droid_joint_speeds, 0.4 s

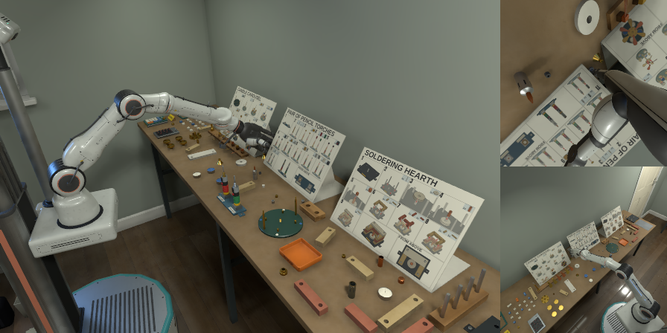R joints -15 47 70 -62 22 -47, 926 102 104, 70 -64 -33, 40 72 -56, 136, tips 21 -53 149, 37 202 140, 6 213 149, -24 190 149, -54 175 121. Torso joints 457. Base. Camera 410 -1286 827, 24 85 -48, 95 -30 -7

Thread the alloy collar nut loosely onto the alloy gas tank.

[-0.01, -0.05, 0.09, -0.17, -0.02, 0.16, 0.00, 0.000, 0.000, 0.000, 0.002, 0.002, -0.002, 0.000, 0.000, 0.000, 0.000, 0.000, 0.000, 0.000, 0.000, 0.000, 0.000, 0.000, 0.000, 0.000]
